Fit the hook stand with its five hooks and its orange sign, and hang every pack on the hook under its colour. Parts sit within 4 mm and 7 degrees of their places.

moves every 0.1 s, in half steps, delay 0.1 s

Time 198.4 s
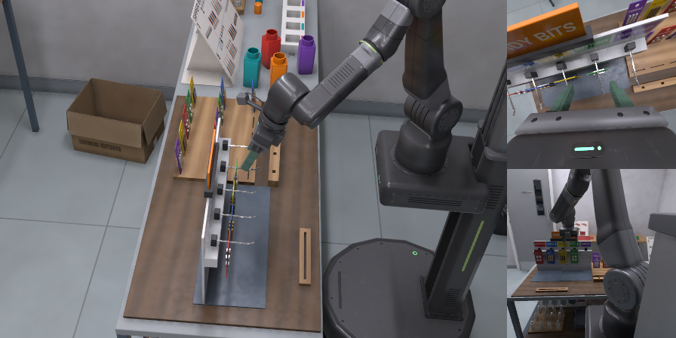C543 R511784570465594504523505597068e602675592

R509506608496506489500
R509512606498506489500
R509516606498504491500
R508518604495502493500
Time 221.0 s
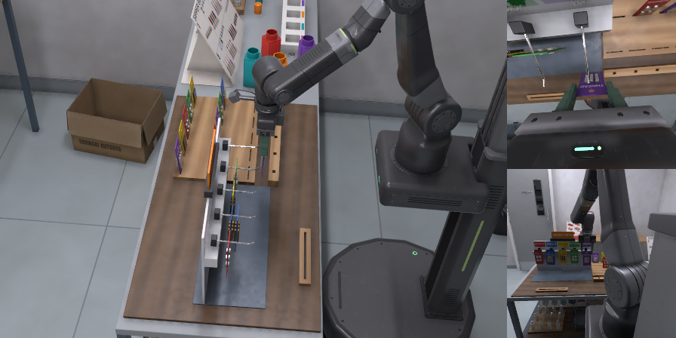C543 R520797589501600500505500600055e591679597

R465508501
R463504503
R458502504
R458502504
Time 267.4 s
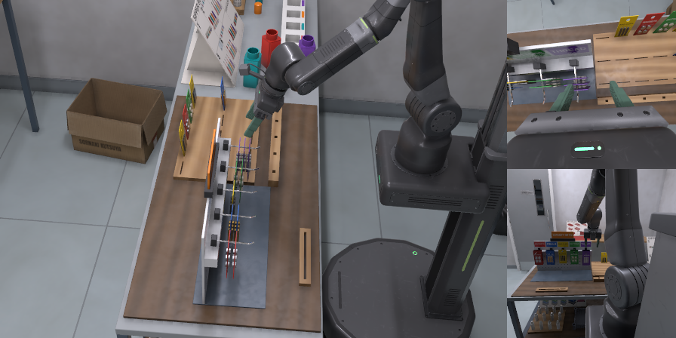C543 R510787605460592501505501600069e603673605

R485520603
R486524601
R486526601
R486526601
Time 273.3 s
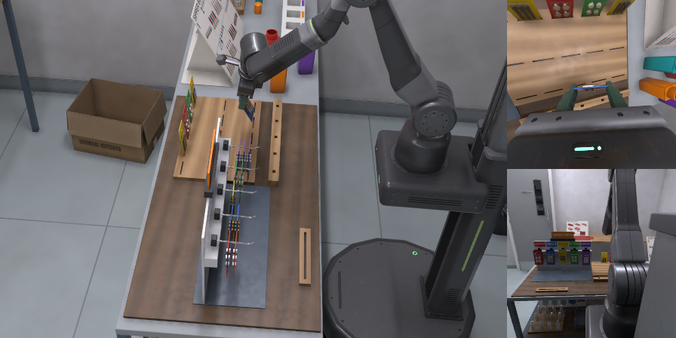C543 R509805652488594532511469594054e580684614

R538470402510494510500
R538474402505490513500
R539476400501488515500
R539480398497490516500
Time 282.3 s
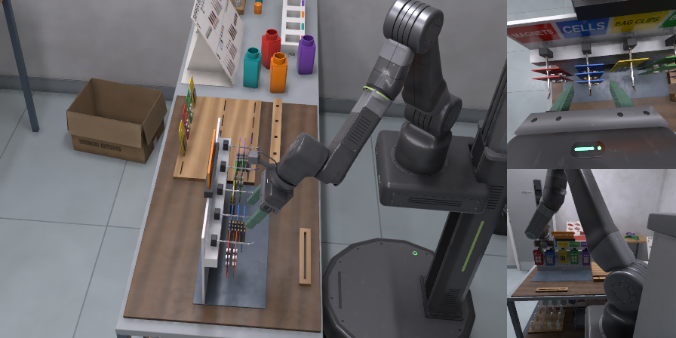C543 R514792529450587502505501600068e600682572

R486466591499500496500
R476474601499500494500
R475476603
R476474601501502496500
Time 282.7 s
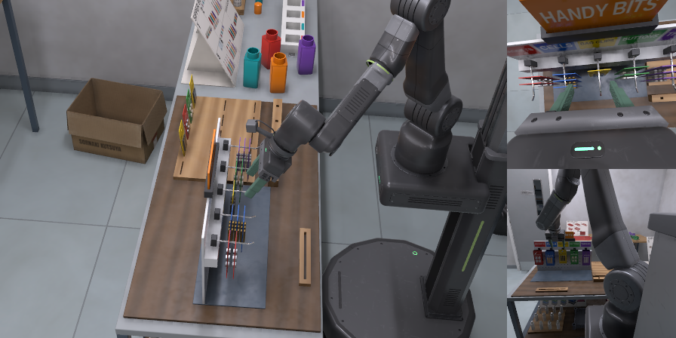C543 R510785548453588501505501600068e602677585

R476474601501502496500
R476474601501500496500
R476474601501500496500
R476474601501502496500
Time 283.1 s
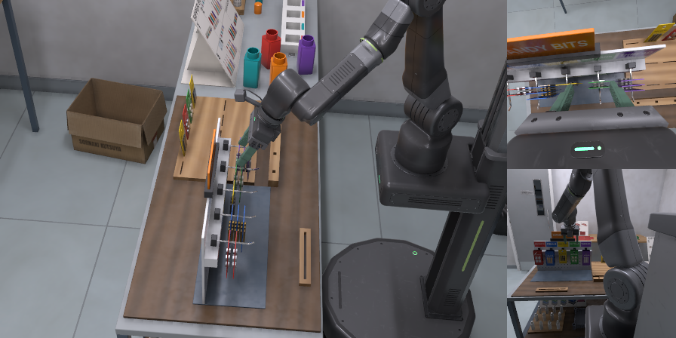C543 R505779570456590501505501600068e603675594

R476476601503502496500
R476478601503500496500
R476478601501500496500
R473480603
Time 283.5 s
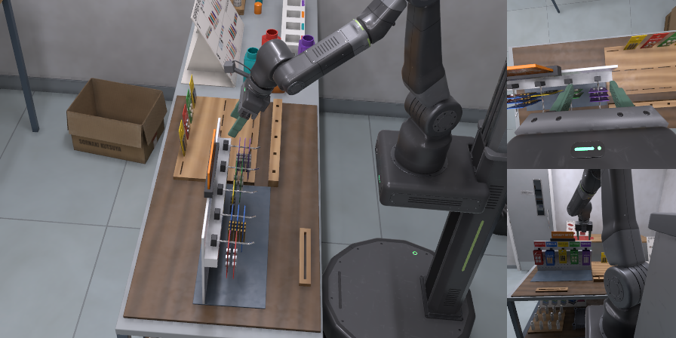C543 R499775592459591502505500600068e602674602

R472486600501502496500
R465502593
R459524583
R454550568
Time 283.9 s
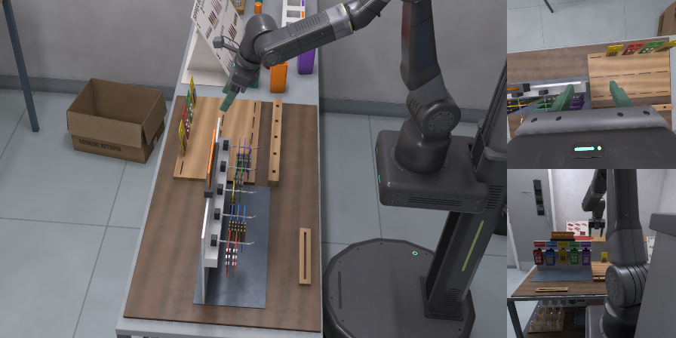C543 R492774613461592502506501600068e594676608

R451570553
R450580545
R451580543500500500500
R451580541
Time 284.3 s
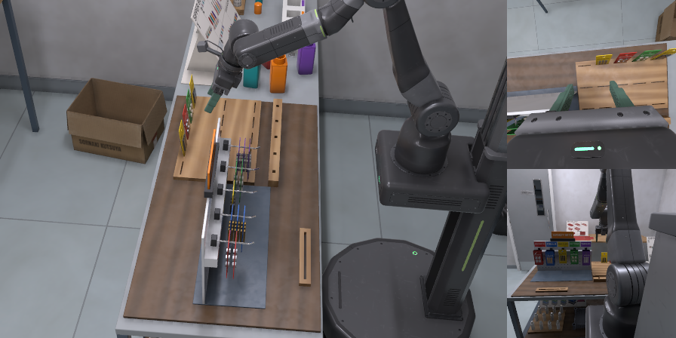C543 R481789625461592502506500600068e577686611

R453578540
R461568533
R470552527
R480534516
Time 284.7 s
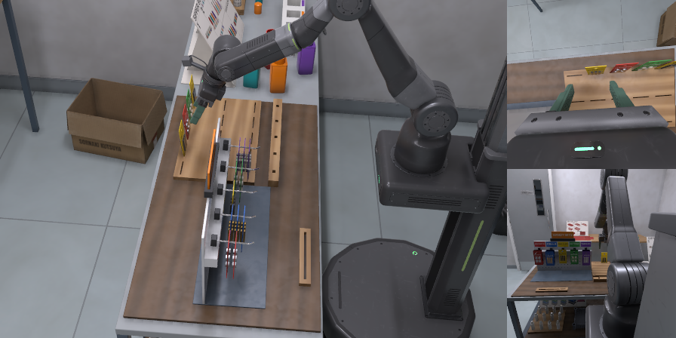C543 R471806633461592502506501600068e564696615

R488520510
R495510505
R499504504
hold
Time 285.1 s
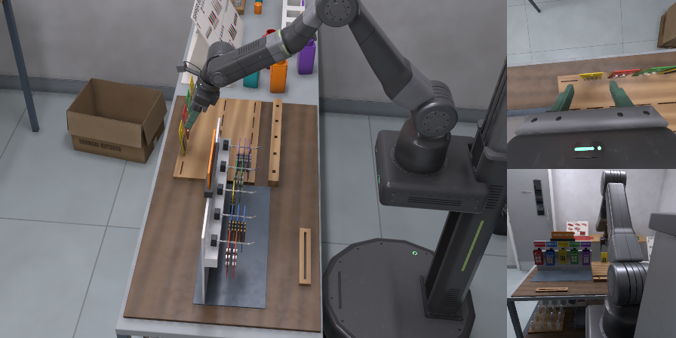C543 R468810635461592502506500600068e561699615

hold
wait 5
R503498496
hold
hold
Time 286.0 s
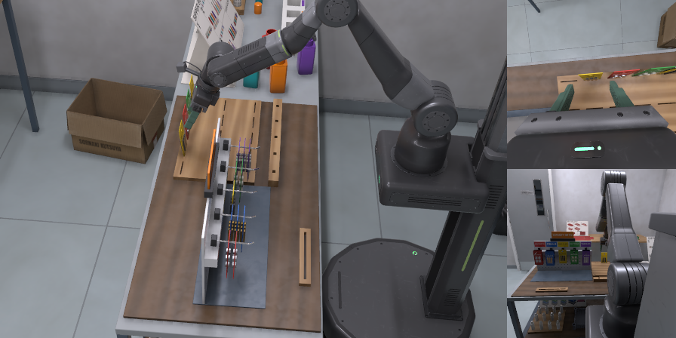C543 R468810635461592502506500600068e561698615

hold
R492518498
R484536499
R480546500
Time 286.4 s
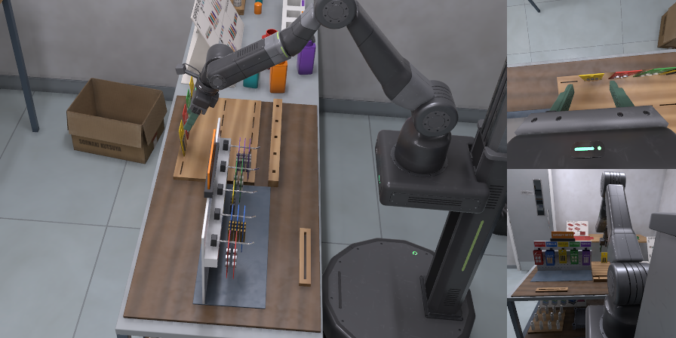C543 R466814635461592502506500600068e558701615

R482546500
R485540501
R488530500
R494516501
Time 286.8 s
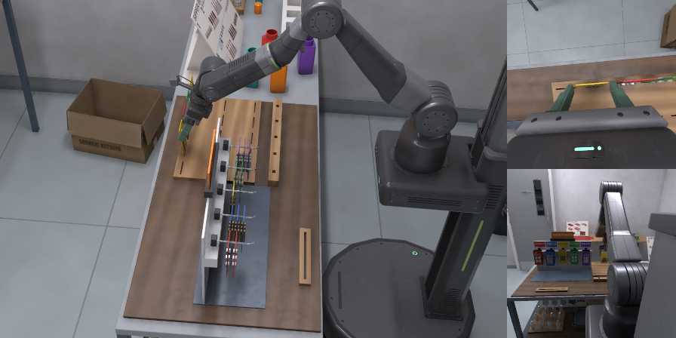C543 R462823635461592502506500600068e553708615

R498504500
hold
R502498500502500500483
hold
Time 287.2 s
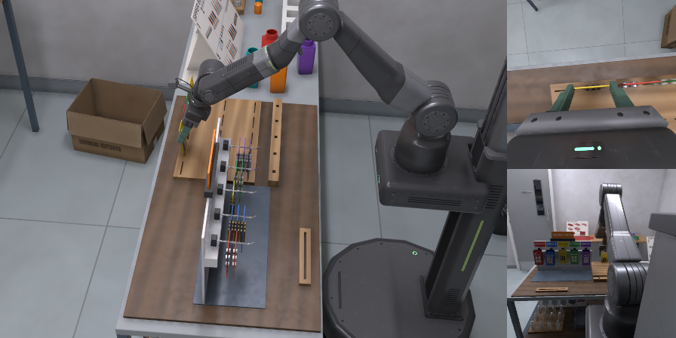C543 R462824635461592502506500600068e552709615

R502500498500500500500
hold
hold
hold
R502500500500500500495
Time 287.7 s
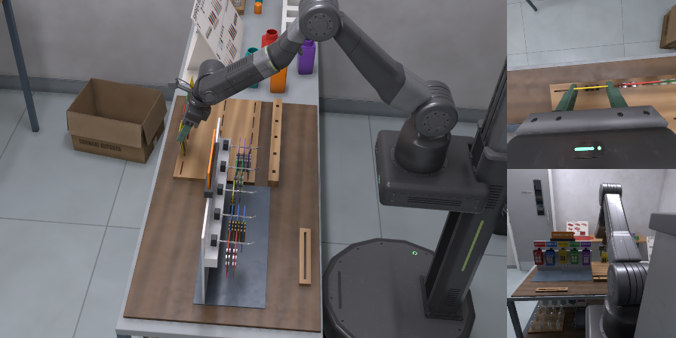C543 R462824635461592503506500600054e552709615

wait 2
R500476500
R502452498
R527436489
R555434479
R573436470
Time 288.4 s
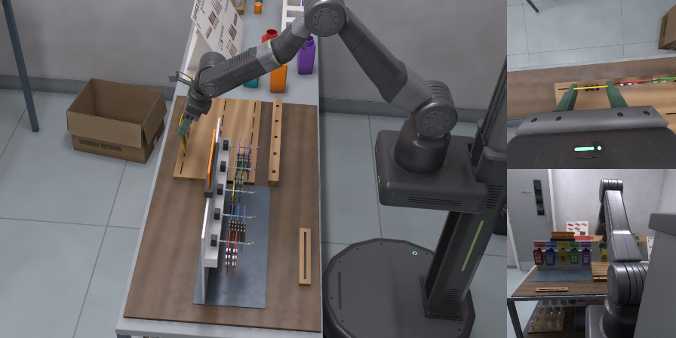C543 R466814633461592503506500600054e560700614

R582440468
R584444468
R584444468
R584444466500500500500
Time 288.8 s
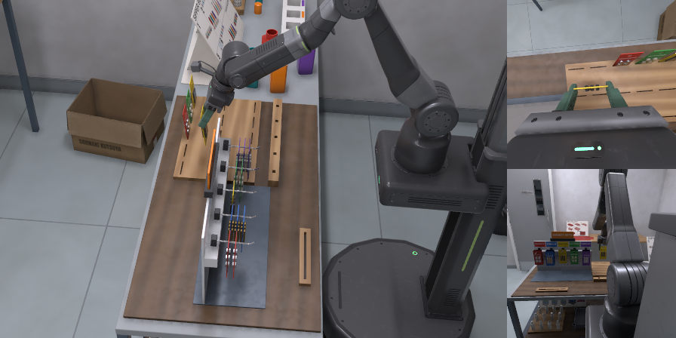C543 R483801626461592503506500600054e577686610

R586444466
R587448464500500502500
R587450462
R588452461
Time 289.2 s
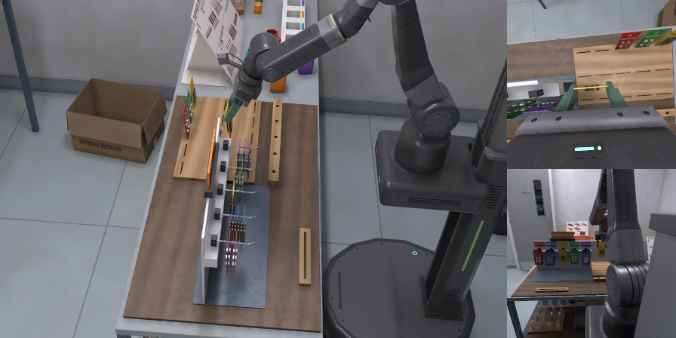C543 R501790619459591503506500600054e598675608

R588456459500498502500
R587468454
R582480445499500504500
R564500427499500506500
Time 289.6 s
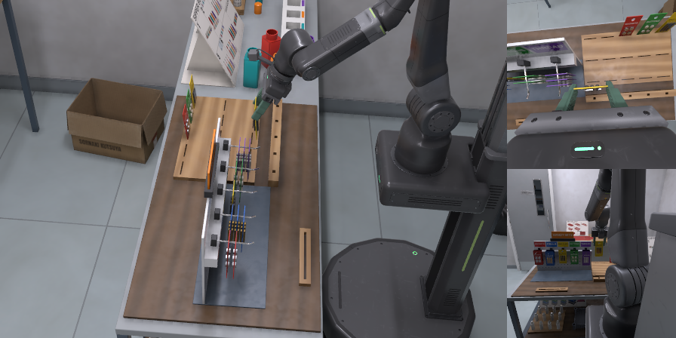C543 R520782609458591503506500600054e618669608

R542518413499498506500
R521530404499498504500
R510536402499500504500
R502538400499500506500
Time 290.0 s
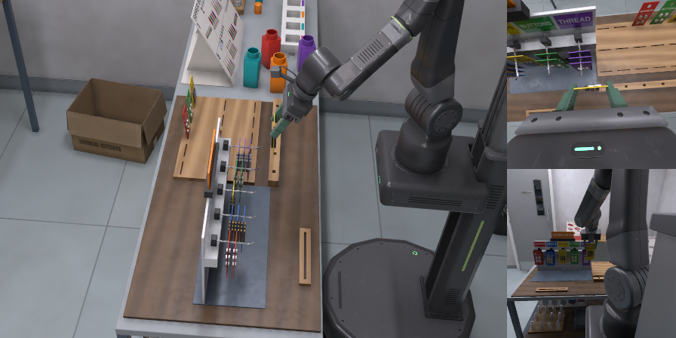C543 R528785590454589503505499600054e617670602

R495538405499498506500
R494534419
R493528435497498504500
R494518458
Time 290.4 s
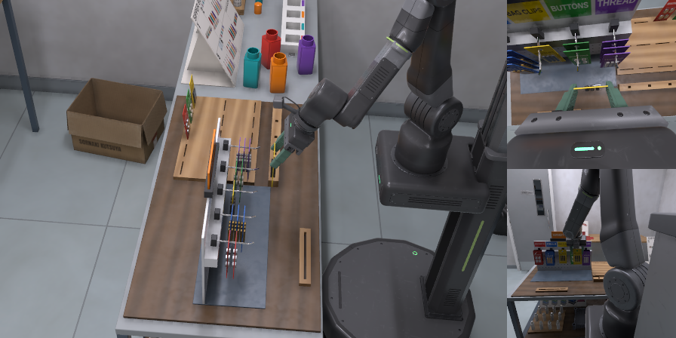C543 R527793571451587503505499600054e609673593

R497510475
R498506487500500500500
hold
R500500498
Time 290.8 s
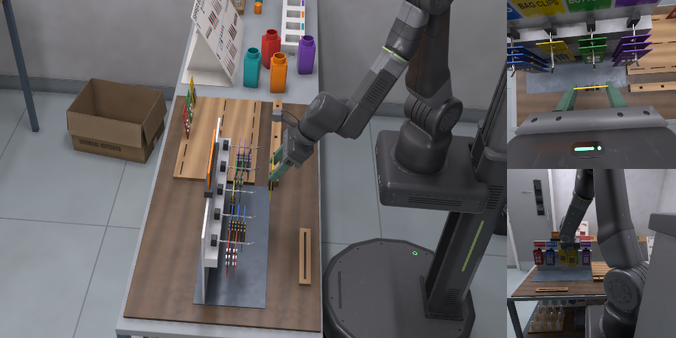C543 R527796565450587502505500600054e607674590

R500498500
hold
hold
hold
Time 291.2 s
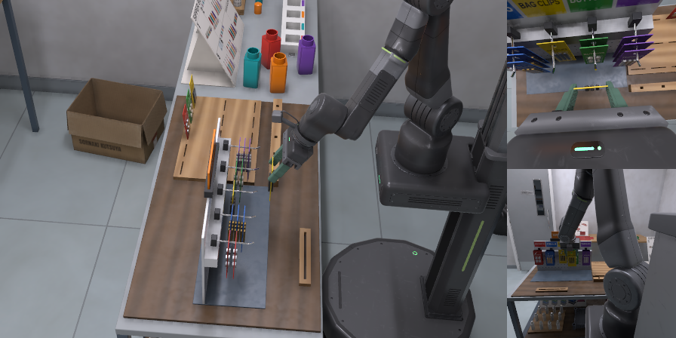C543 R527796565450587502505500600054e607674590

hold
hold
R501500504
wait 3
R496502479
R493506456
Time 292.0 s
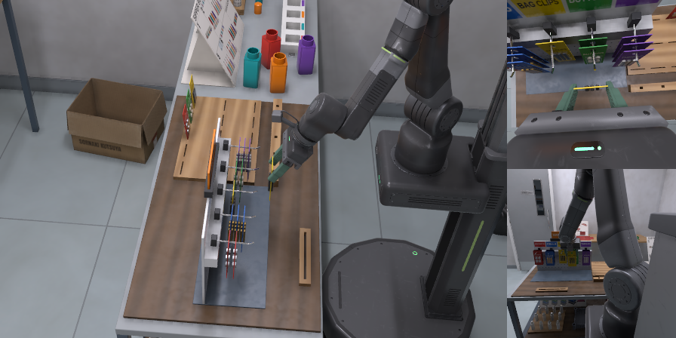C543 R526796565450587502505500600054e606675589

R489510433
R485510422
R474512438
R462510466498500502500
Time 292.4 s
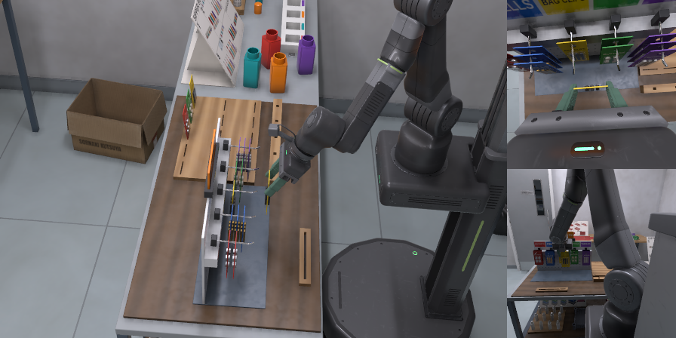C543 R523798550450587503505500600054e602679580

R462508488
R464508499
R463506503
R461502502
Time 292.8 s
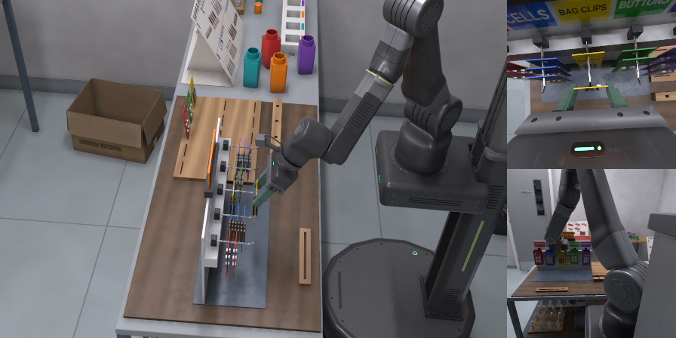C543 R514800547450587502505501600054e596682577

R463498503
R467496502
R481500502
R495504503500500500514
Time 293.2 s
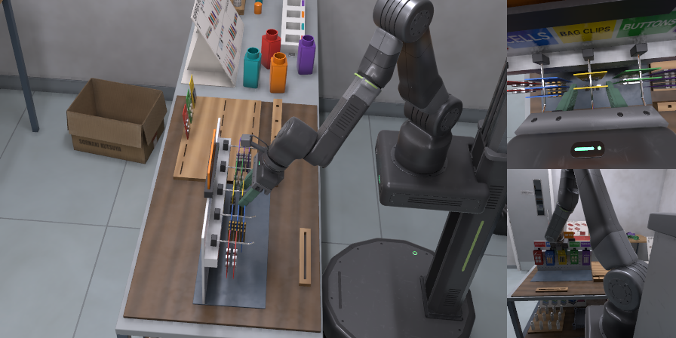C543 R507801547450587502505501600054e592685576

hold
hold
hold
R502498500
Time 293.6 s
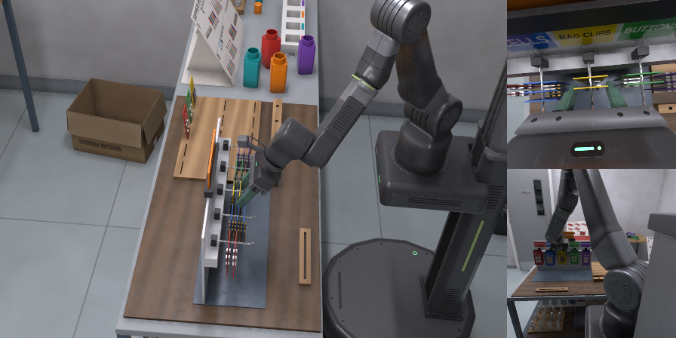C543 R506801548450587502505501600058e591685576

hold
hold
hold
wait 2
R514476503
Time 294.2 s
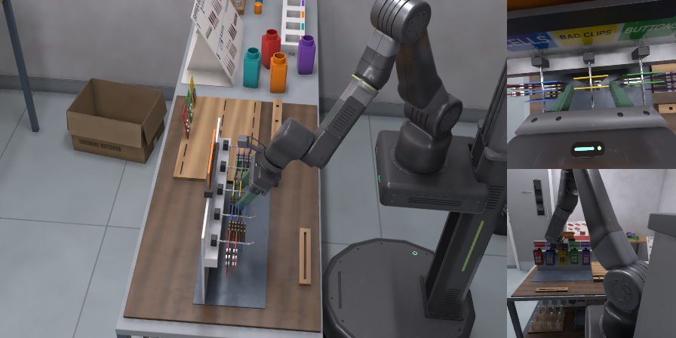C543 R506801547450587502505501600068e591685576

R527454506
R532442525
R524444552500502498500
R506456581501502494500
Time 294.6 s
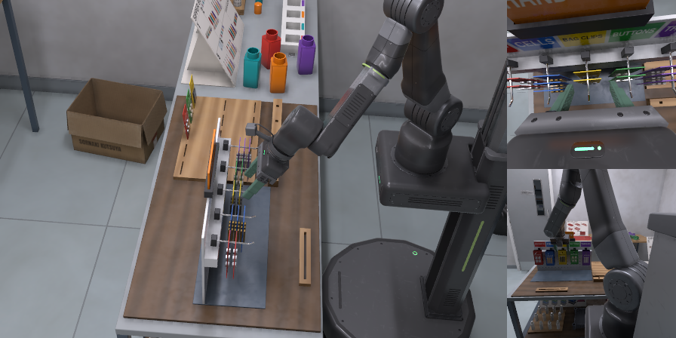C543 R512790553450587502505501600068e600678583

R492472600501500494500
R486482609501500494500
R488482612499500494500
R486482611499502494500
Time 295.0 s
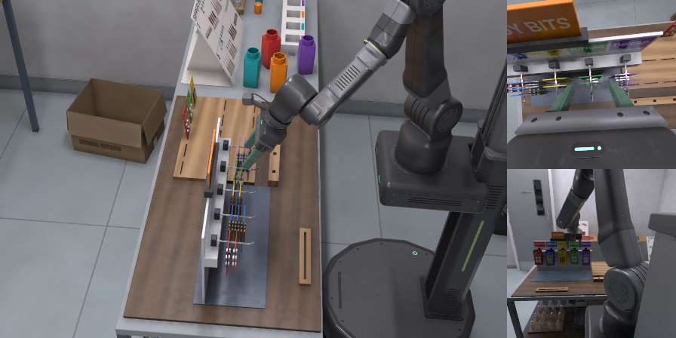C543 R509785575454589502505501600068e603675594

R486482611501502494500
R486484611
R484484611501500496500
R480488610501500494500
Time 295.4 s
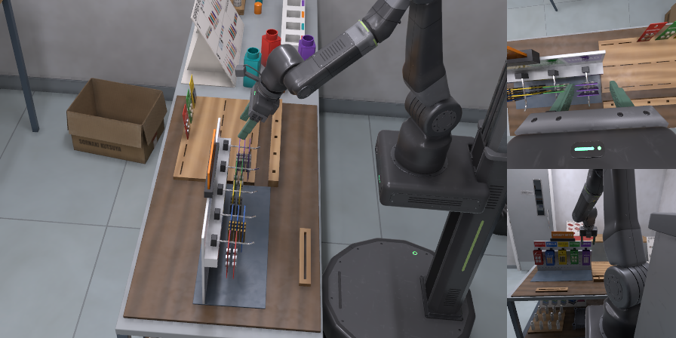C543 R506782599458591502505501600068e604673603

R474496607
R462516598
R449534590502502498500
R441546582
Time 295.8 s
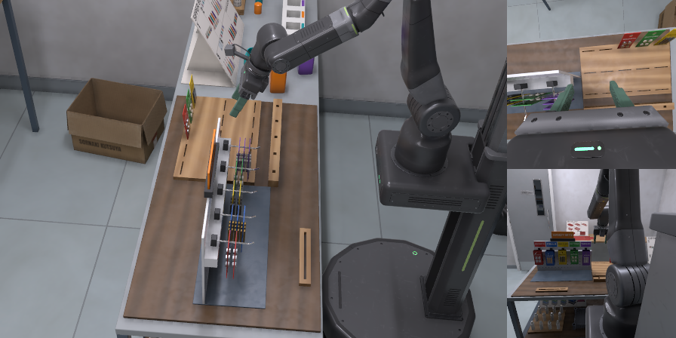C543 R498785621460592502505500600068e594676609

R439550578
R440552576500500500500
R440554576
R438554573
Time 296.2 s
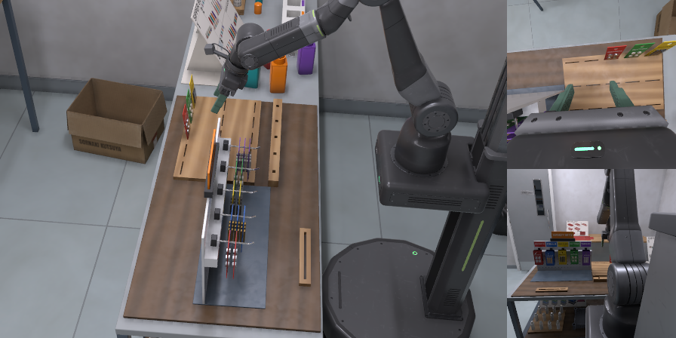C543 R484797638461592502506500600068e577686616

R441552572
R449546563
R457536551500500500500
R471524533
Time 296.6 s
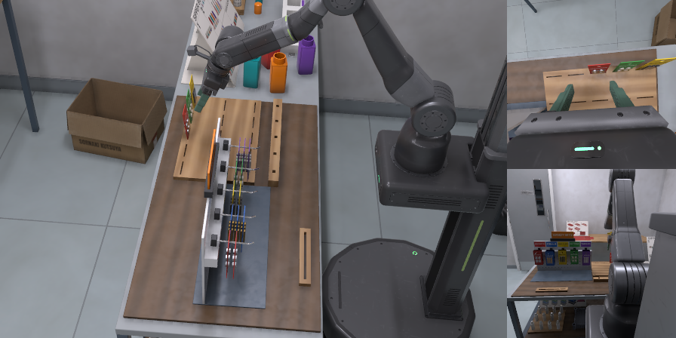C543 R472807652461592502505500600068e564697624

R484514519
R492506511
R497502505
R500500502
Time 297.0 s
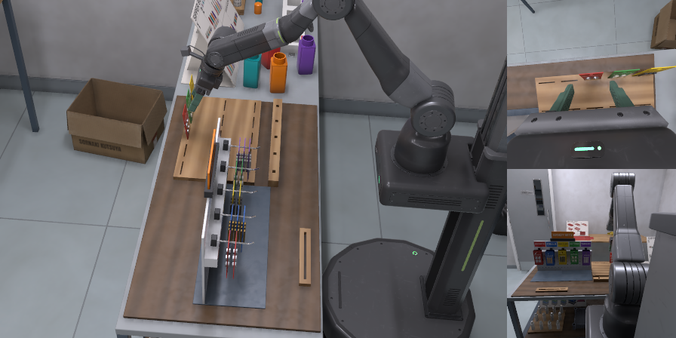C543 R469810655461592502506500600068e561700626

hold
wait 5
R503498496
hold
hold
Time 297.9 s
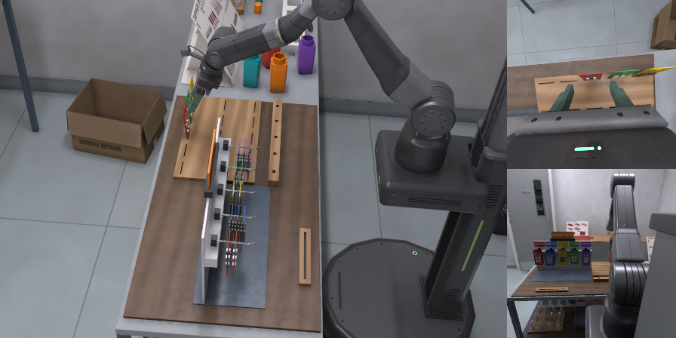C543 R469810655461592502506500600068e561700626

hold
R494516499
R484536499
R480548500502500498500
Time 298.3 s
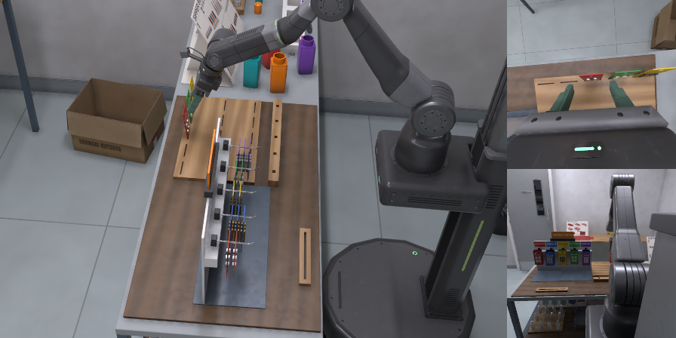C543 R468814655461592502506500600068e558703626

R480546500
R484542499
R488532500
R496516501
